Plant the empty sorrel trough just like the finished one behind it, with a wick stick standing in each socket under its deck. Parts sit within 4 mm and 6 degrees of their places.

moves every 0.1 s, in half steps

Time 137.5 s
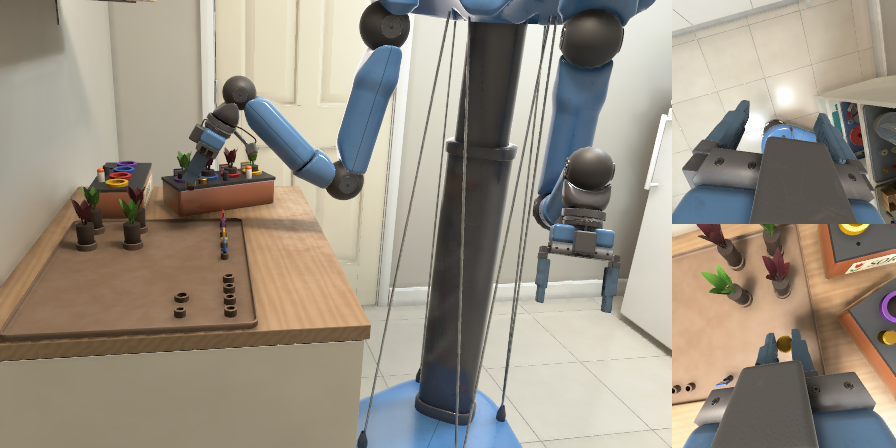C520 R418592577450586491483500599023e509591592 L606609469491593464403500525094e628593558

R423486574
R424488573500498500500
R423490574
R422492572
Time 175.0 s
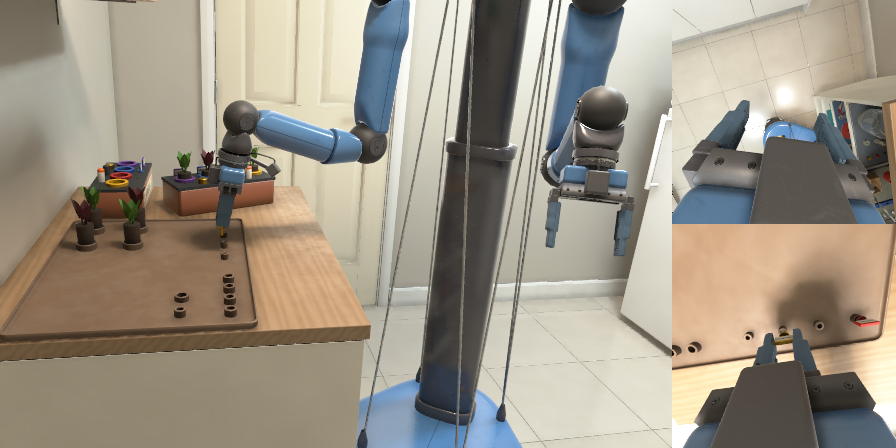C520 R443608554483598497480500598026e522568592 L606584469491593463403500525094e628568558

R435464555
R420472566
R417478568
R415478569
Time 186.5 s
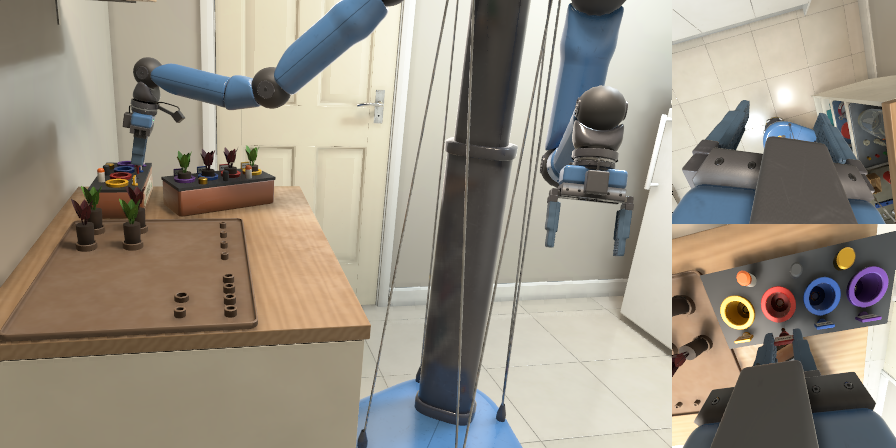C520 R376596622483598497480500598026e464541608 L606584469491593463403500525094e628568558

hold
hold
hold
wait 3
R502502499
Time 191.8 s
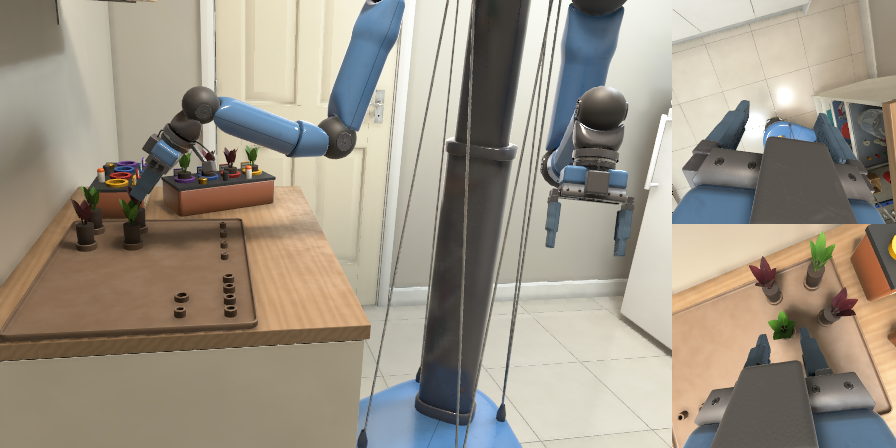C520 R402595546443582499498500600044e504564583 L606584469491593464403500525094e628568558

R501550497
R500532500
R500516500
R500504500501500502500
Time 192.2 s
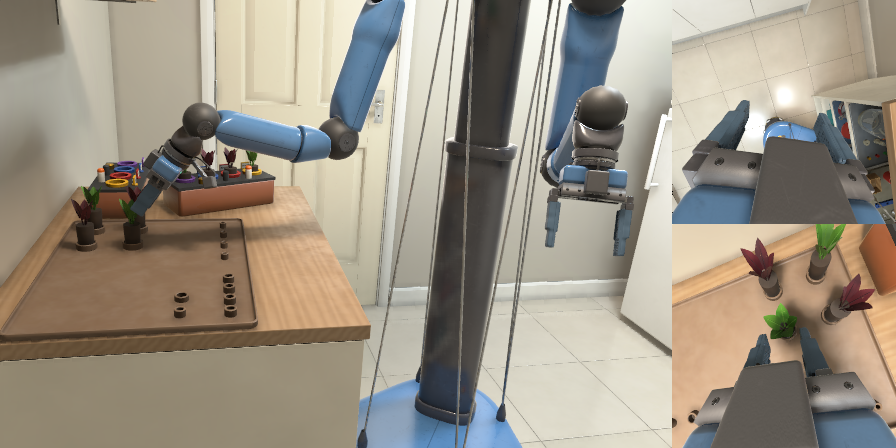C520 R401601546443582498498500600044e505565583 L606584469491593463403500525094e628568558

hold
hold
hold
R494512501
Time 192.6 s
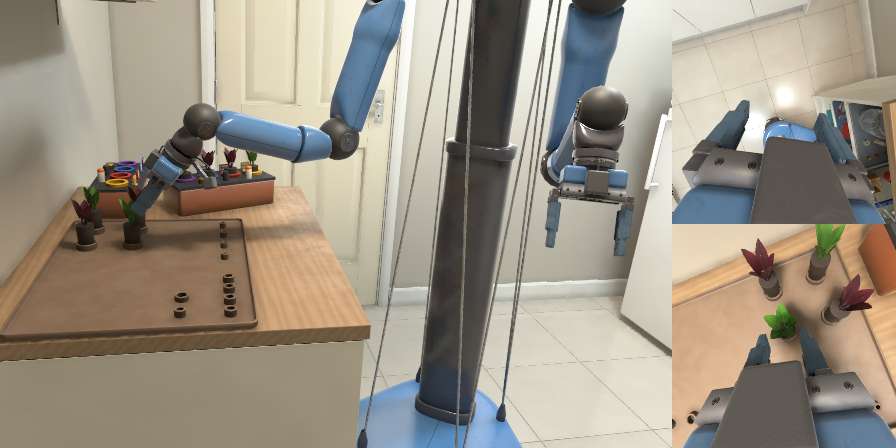C520 R401602546442582499498500600044e506565583 L606584469491593463403500525094e628568558

R487528501499500498500
R479540501
R475546501
R479536501
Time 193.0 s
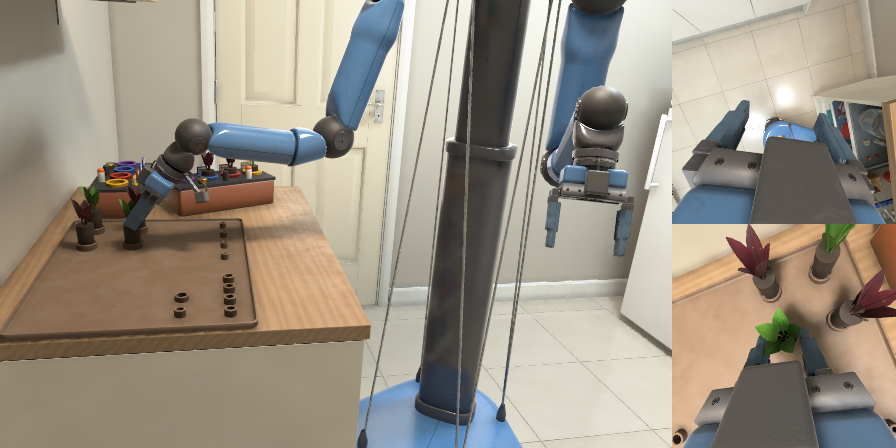C520 R397611546443582499498500600044e502564583 L606584469491593463403500525094e628568558

R488522500
R496508500
hold
R500498500
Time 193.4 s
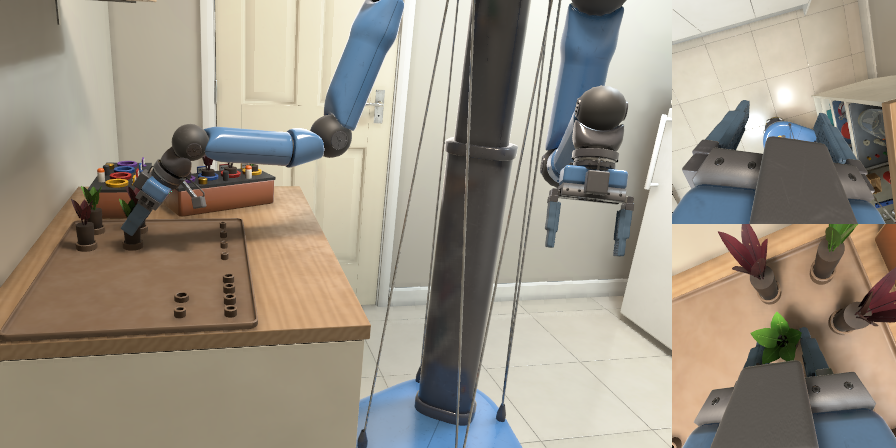C520 R396612546443582499498500600044e501564582 L606584469491593463403500525094e628568558

hold
hold
R500500500500500500497
hold
hold
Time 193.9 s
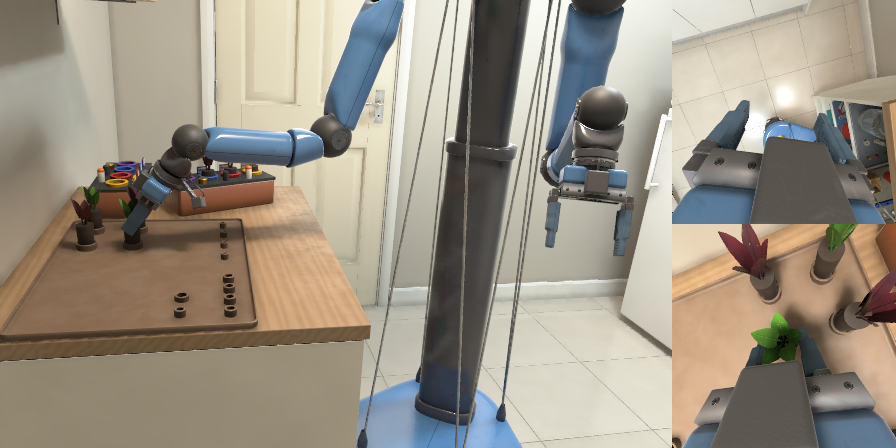C520 R396613546443582498498500600041e501564582 L606584469491593463403500525094e628568558

R500500500500500500497
hold
R500498500500500500497
hold
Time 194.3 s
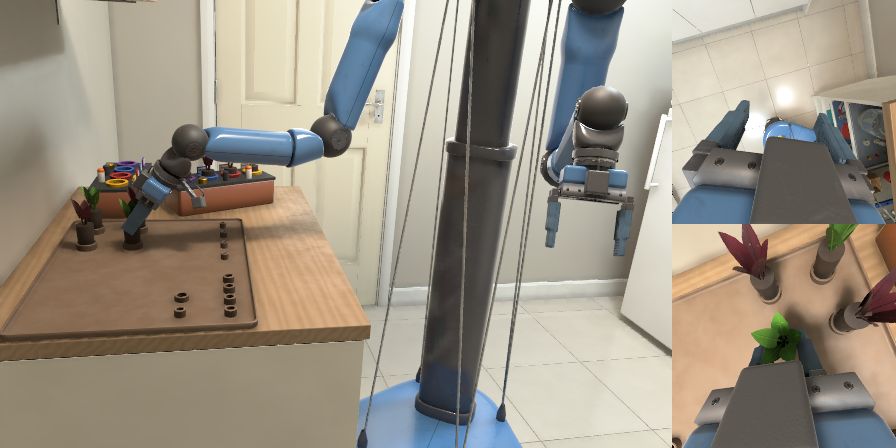C520 R396612546443582499498500600035e501563582 L606584469491593463403500525094e628568558

R500500500500500500497
hold
hold
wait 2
R500500500500500500497
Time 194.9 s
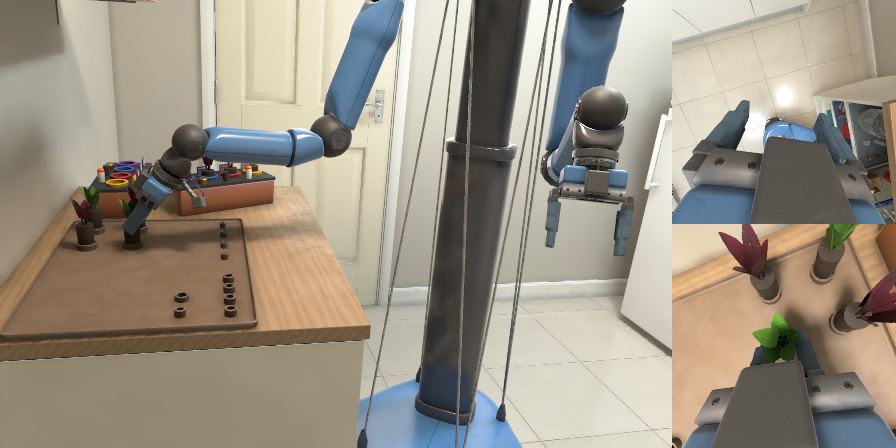C520 R396612546443582499498500600032e501563582 L606584469491593463403500525094e628568558

R500500500500500500496
R500500500500500500509
R500500500500500500497
hold
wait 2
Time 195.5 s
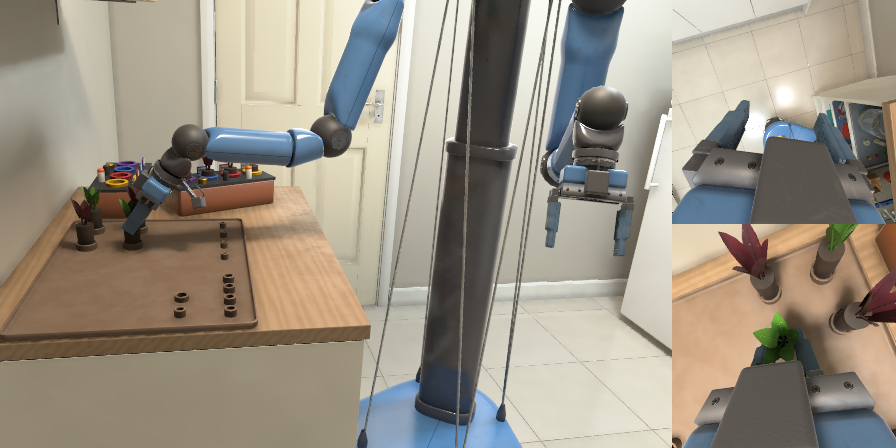C520 R396613546443582499498500600031e501563582 L606584469491593463403500525094e628568558

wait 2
R500500500500500500496
R500500500500500500509
R500500500500500500497
R500500500500500500496
R500498500500500500509
R500494500500500500509
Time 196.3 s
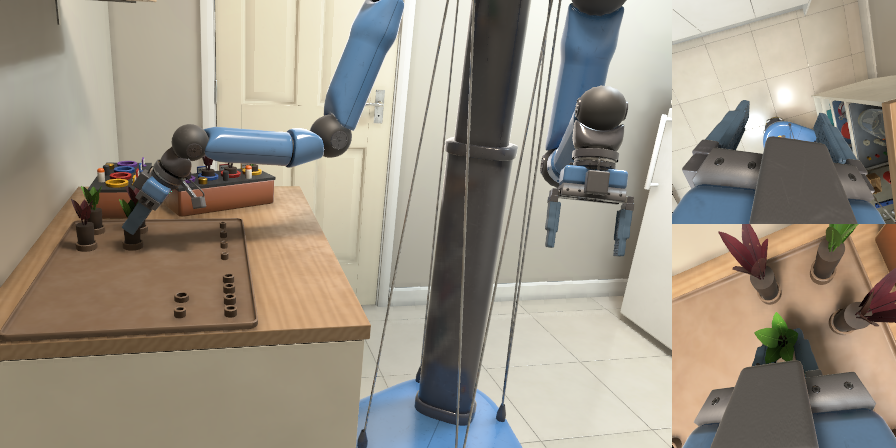C520 R396612546443582499498500600029e501563582 L606584469491593463403500525094e628568558

R500488500
R500480500
R500472500
R501452502
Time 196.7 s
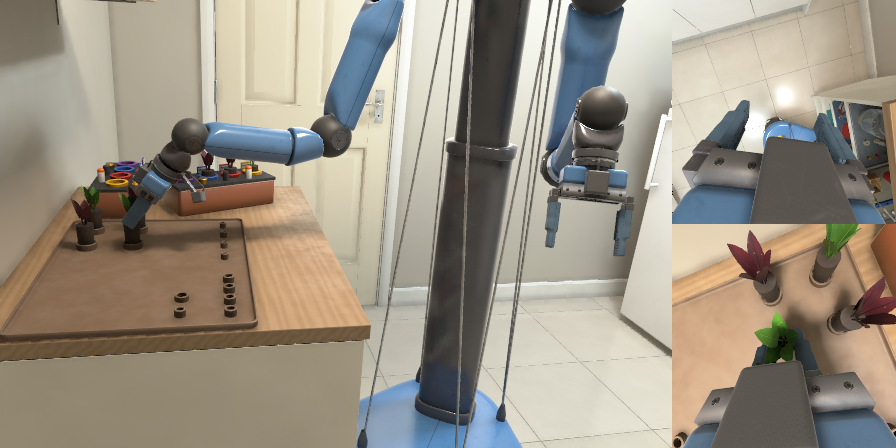C520 R396609546443582499498500600029e501563582 L606584469491593463403500525094e628568558

R499430503
R497412506
R493404516
R487412540
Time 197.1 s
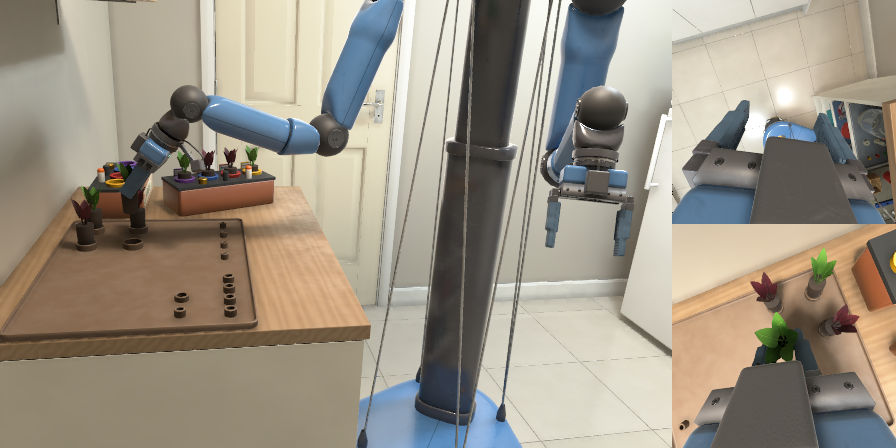C520 R395590548443582498497500600029e499563582 L606584469491593463403500525094e628568558

R477428567
R469446586
R466462595
R464474600
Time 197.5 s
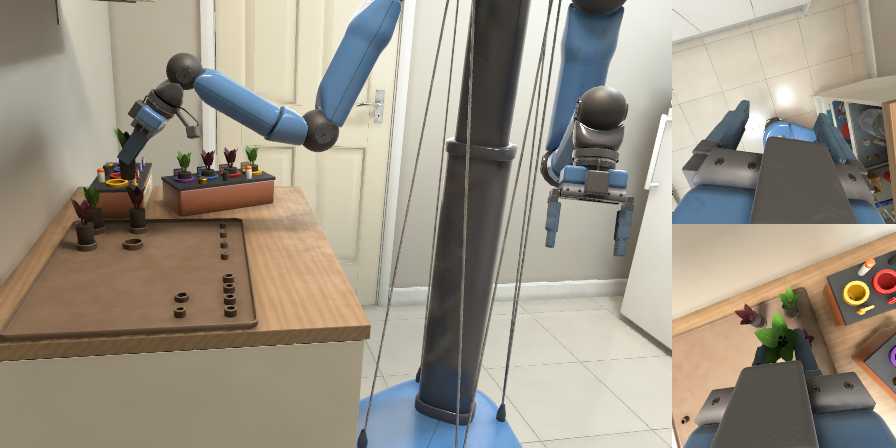C520 R389578565443582498497500600029e493561586 L606584469491593464403500525094e628568558

R465484602
R465490602
R463492603
R464498605
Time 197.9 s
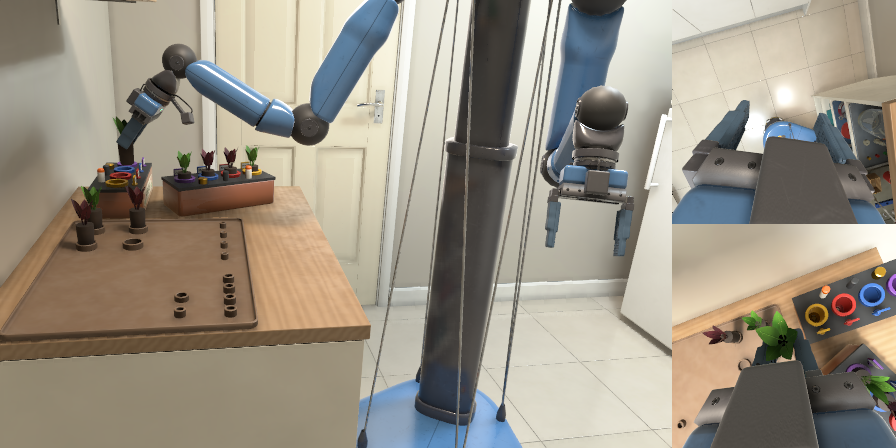C520 R380575588443582498497500600029e487559593 L606584469491593464403500525094e628568558

R463500603
R465504602
R465506602
R465510602
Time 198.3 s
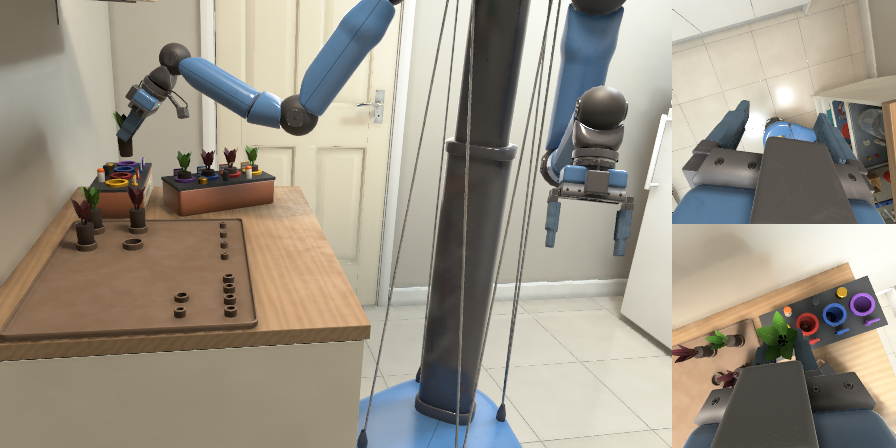C520 R372576610443582498497500600029e480555602 L606584469491593463403500525094e628568558

R465514602
R465516602
R465518602
R466522599
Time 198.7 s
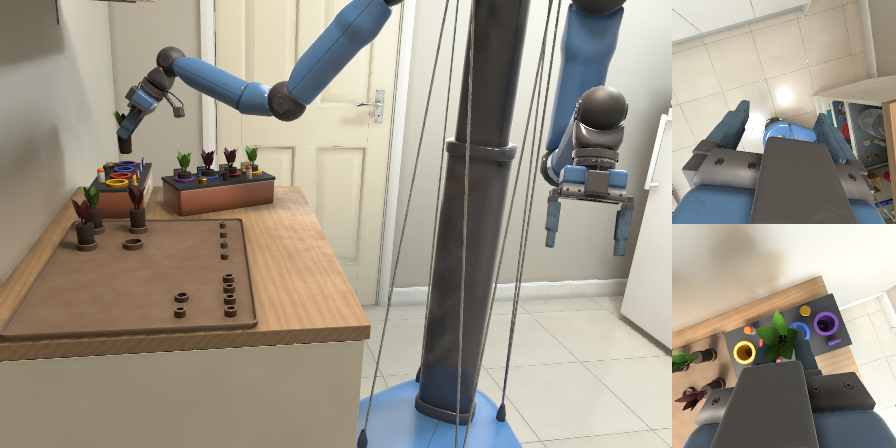C520 R364580633443582498497500600029e472548612 L606584469491593464403500525094e628568558

R467524594
R474528578
R481530558
R489528532
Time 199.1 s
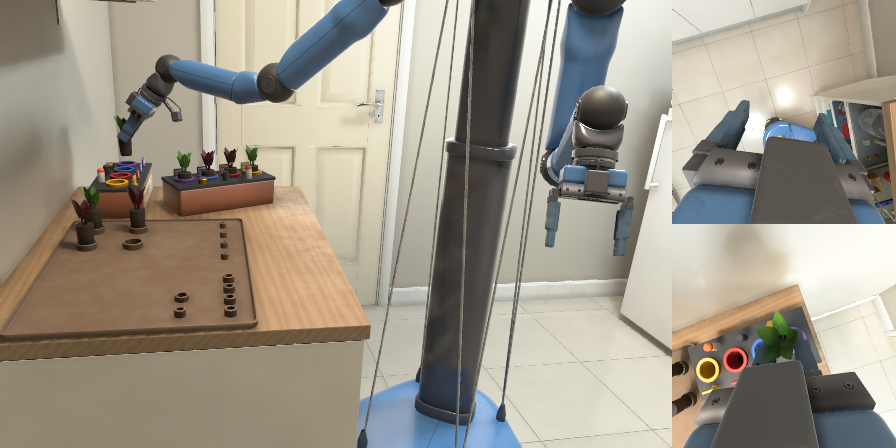C520 R358586650443582498498501600029e465538621 L606584469491593463403500525094e628568558

R495522512
R498512501
hold
hold
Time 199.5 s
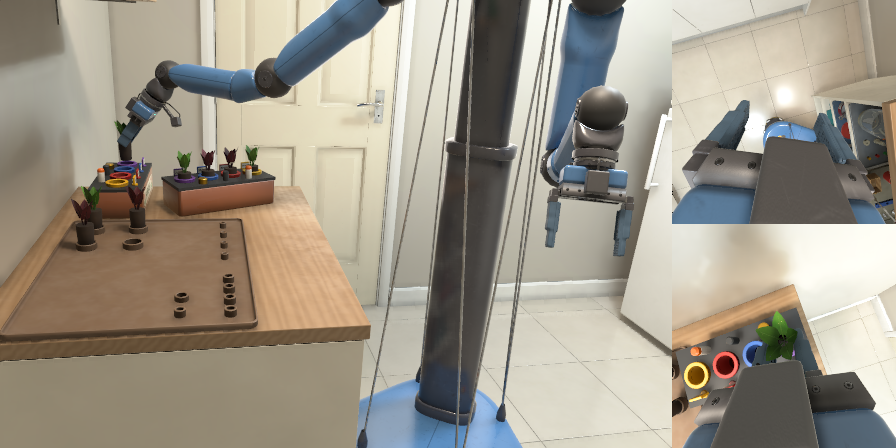C520 R357589652443582498498500600029e464536622 L606584469491593463403500525094e628568558

hold
hold
R502504499
R503510498
R503518498
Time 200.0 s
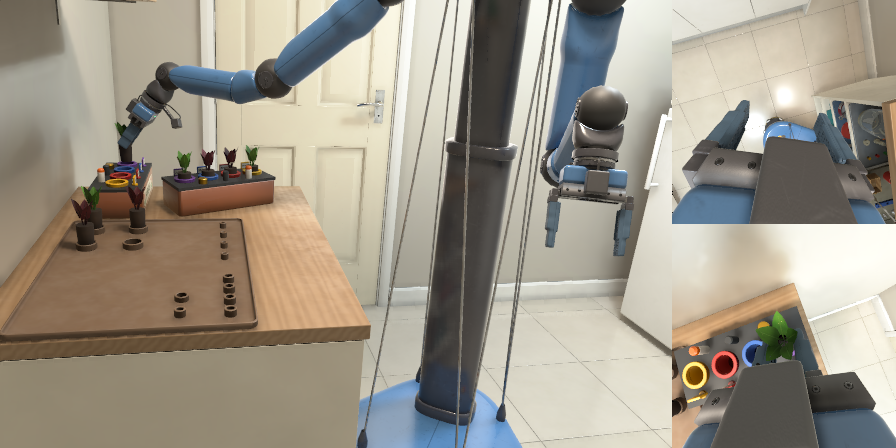C520 R357591652443582499498500600029e464537622 L606584469491593463403500525094e628568558

R502526499
R500530500
R500528500
R500524500
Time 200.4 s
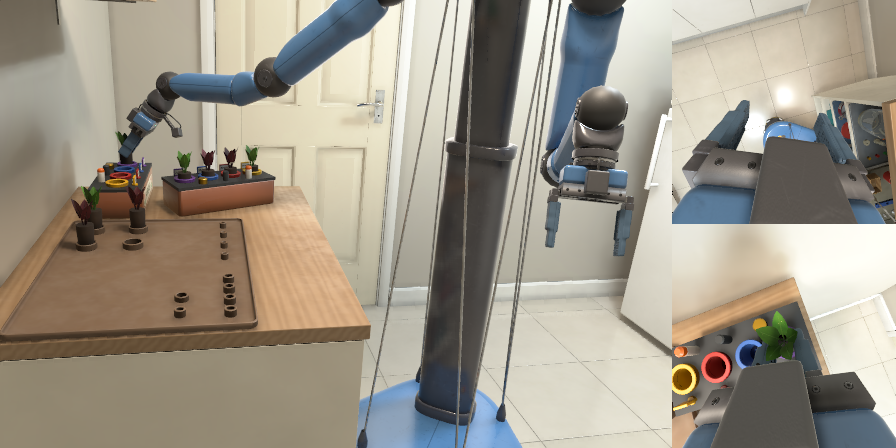C520 R357598652443582498498500600029e464536622 L606584469491593463403500525094e628568558

R500520500
R500512500
R502506499
R502504499
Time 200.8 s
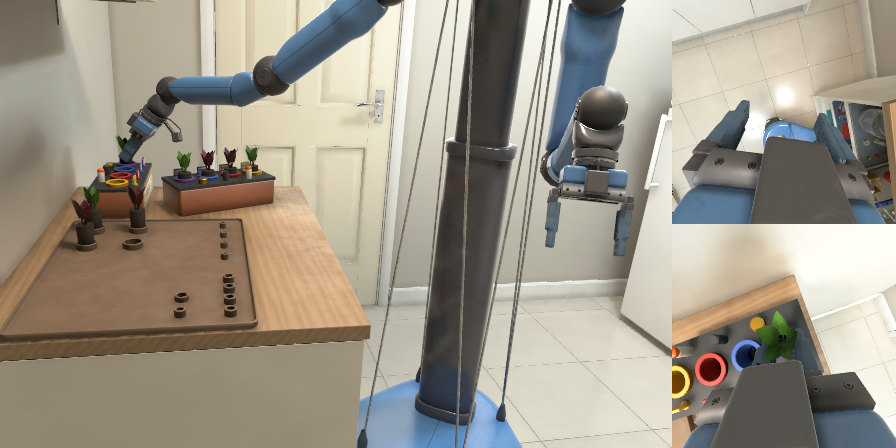C520 R357600652443582499498500600029e463535622 L606584469491593463403500525094e628568558

hold
hold
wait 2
R500498500500498500515
hold
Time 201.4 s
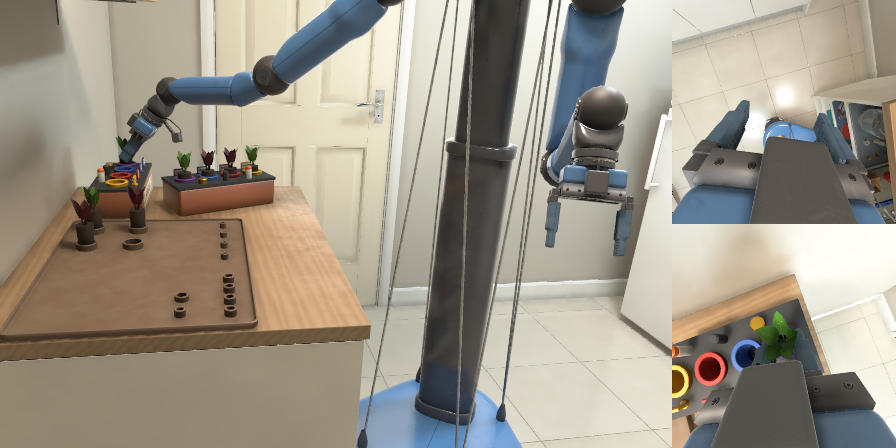C520 R357600652443582498497500600029e463535623 L606584469491593463403500525094e628568558

hold
hold
hold
hold
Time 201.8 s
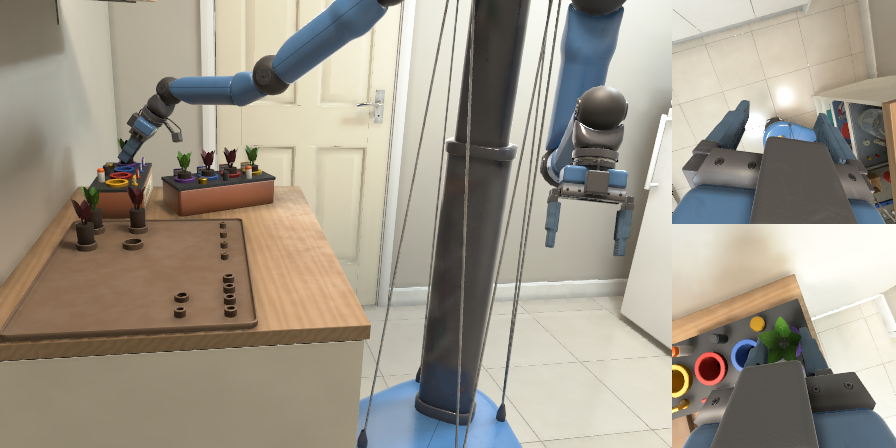C520 R357600652443582498497500600044e463535623 L606584469491593463403500525094e628568558

R505492501
R514478501
R524458502
R533440501
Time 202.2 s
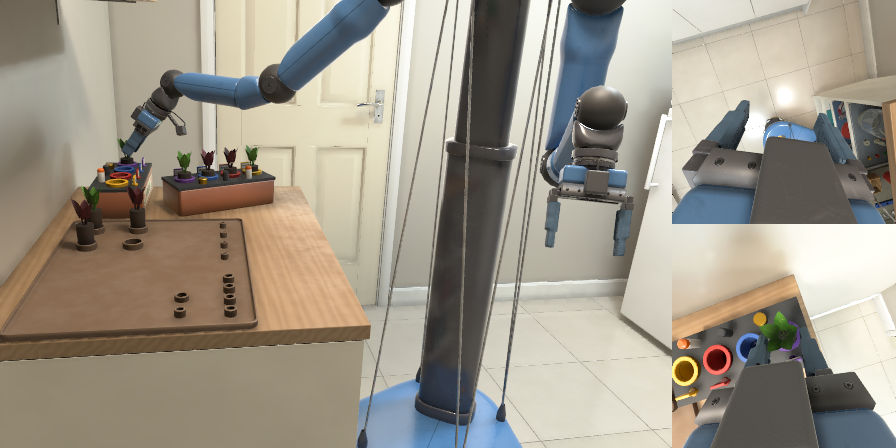C520 R361594652443582498497500600044e467540622 L606584469491593463403500525094e628568558

R532428499500502500500
R519424496
R509434483500504500500
R512452461500508500500
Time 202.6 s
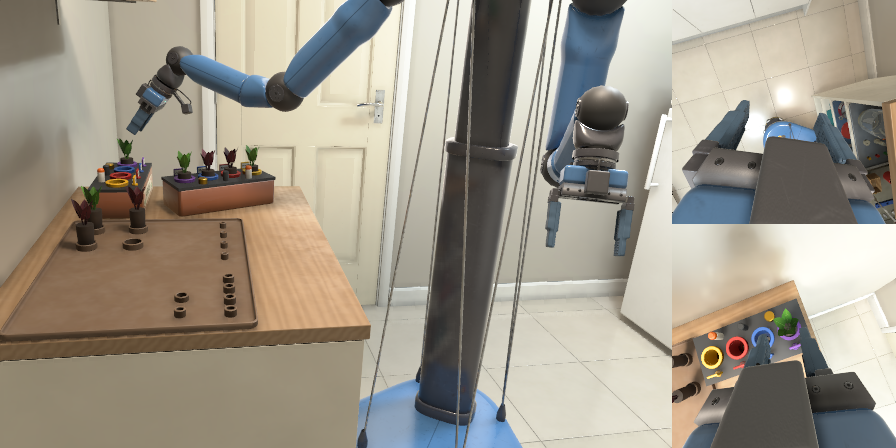C520 R365580650443582499499500600044e471544620 L606584469491593463403500525094e628568558

R521472437500512500500
R527484416500516500500
R533494406500518500500
R534502405500520500500 L502500499
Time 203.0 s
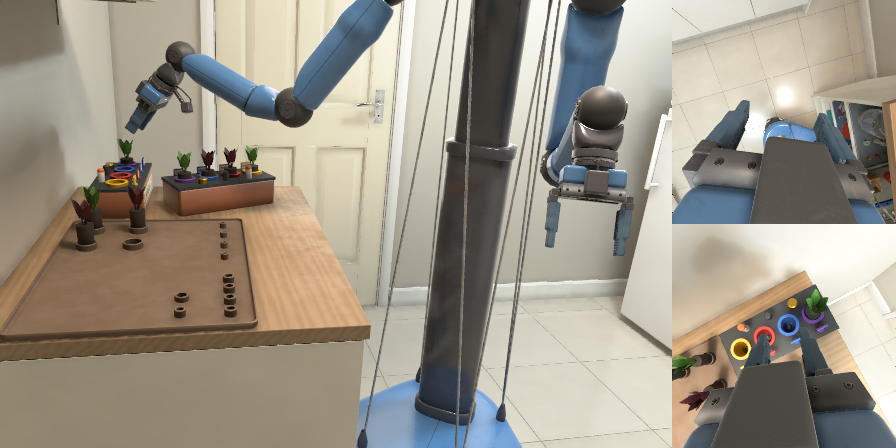C520 R372576631443582507512500599044e478552609 L606584469491593463403500525094e628568558

R534506408500522500500
R533506406500522500500
R533506406500522500500
R534506408500524500500
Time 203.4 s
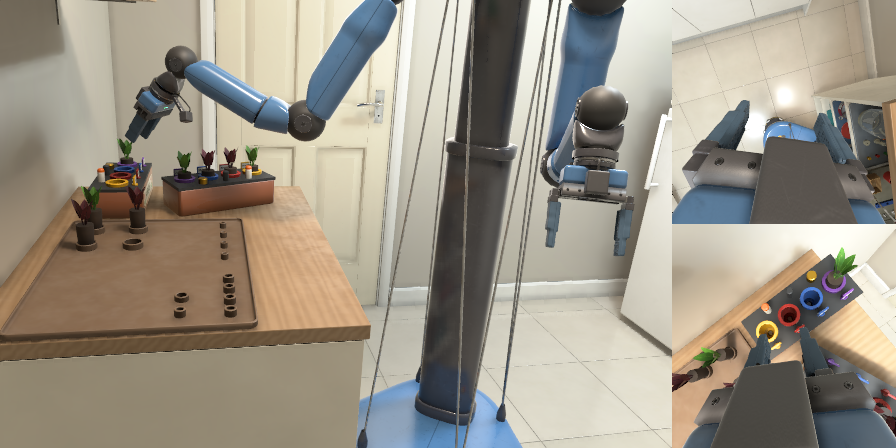C520 R380577610445582517529499596044e486558598 L606584469491593463403500525094e628568558

R534506408500524500500
R534508405498522501500
R533512406497522499500
R534516408499522498500
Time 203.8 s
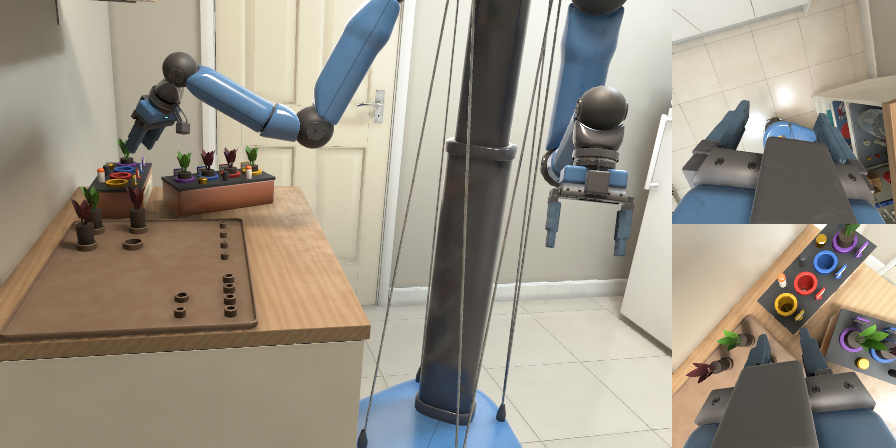C520 R388579590449582526546500589044e491560589 L606584469491593463403500525094e628568558

R533522411500522500500
R533532411500520500500
R529544420500518500500
R523556437500514500500
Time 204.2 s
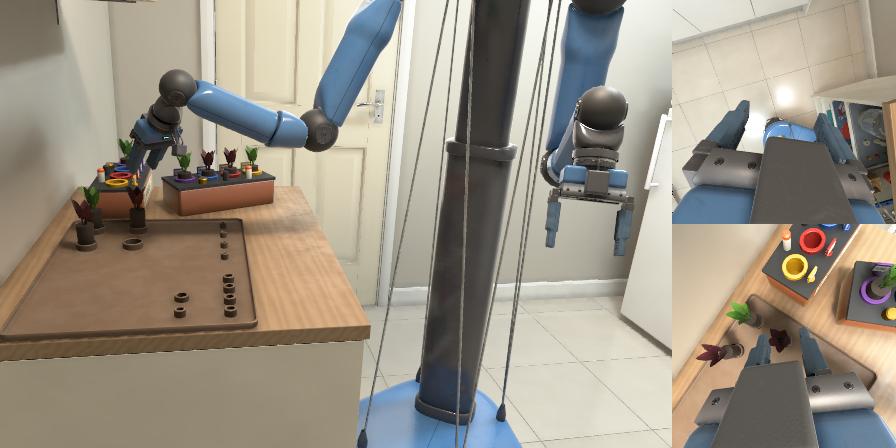C520 R395587571453581534558500581044e493561582 L606584469491593463403500525094e628568558

R515562459499510498500
R508562482499506498500
R503550494
R502534499498500501500
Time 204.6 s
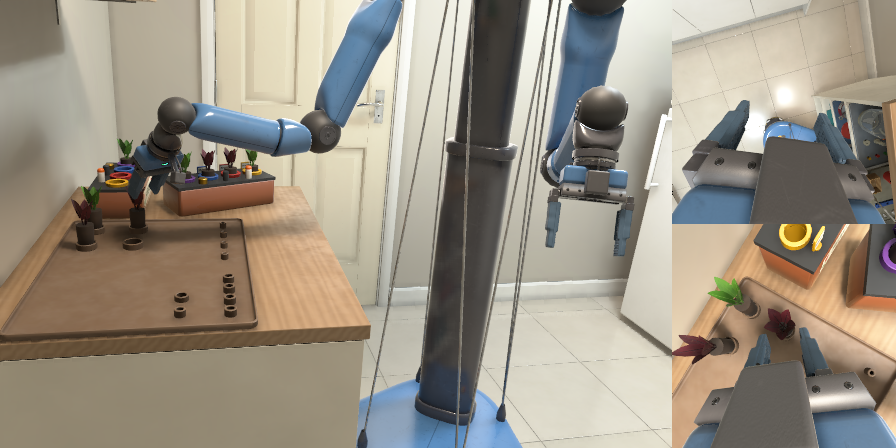C520 R396600567455582536562499579044e495561580 L606584469491593463403500525094e628568558

R501518502
hold
R500500500
hold
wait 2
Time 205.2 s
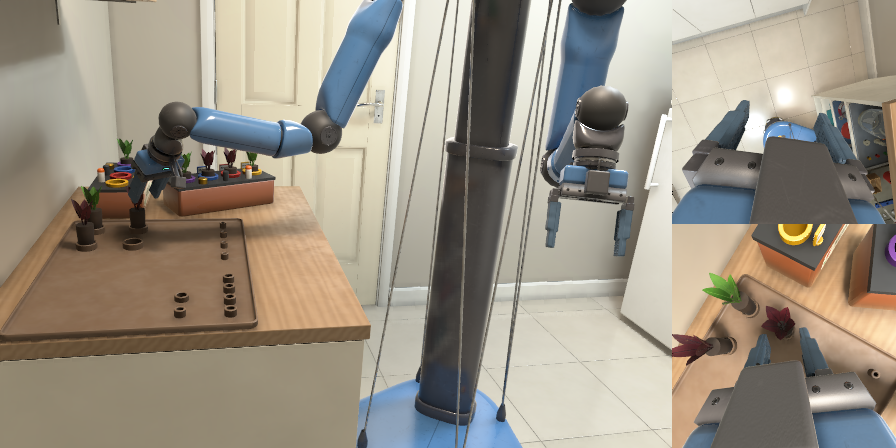C520 R396601568455582535562500579044e495561580 L606584469491593464403500525094e628568558

R493512504500502500500
R485526509
R479540515
R477544516
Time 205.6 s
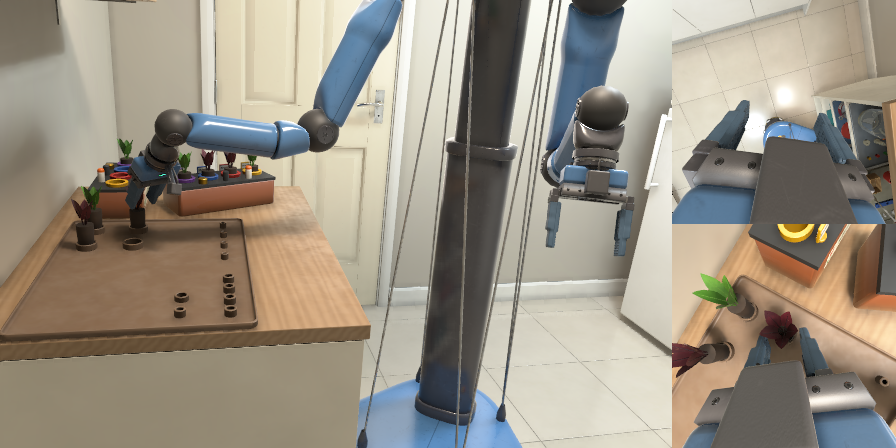C520 R394607569455582536562500578044e493560580 L606584469491593463403500525094e628568558

R482536513
R489522509500500500500
R496510505
hold
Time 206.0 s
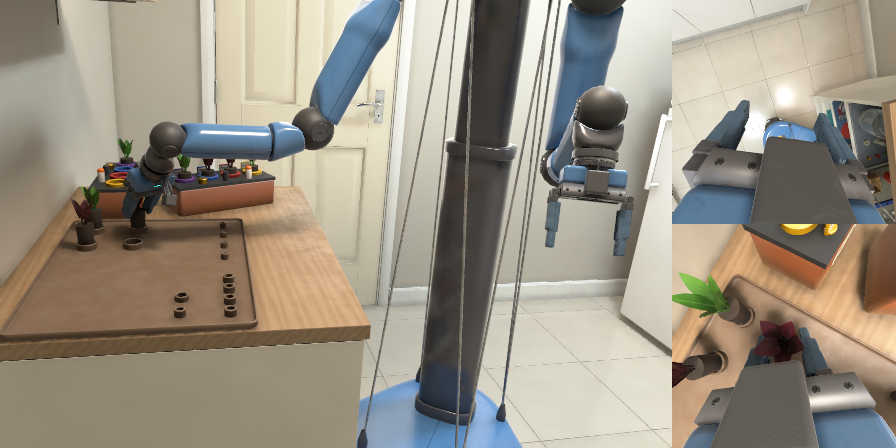C520 R391612571455582536563500578044e491559580 L606584469491593463403500525094e628568558

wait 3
R500500500500500500497
R500500500500500500496
hold
hold
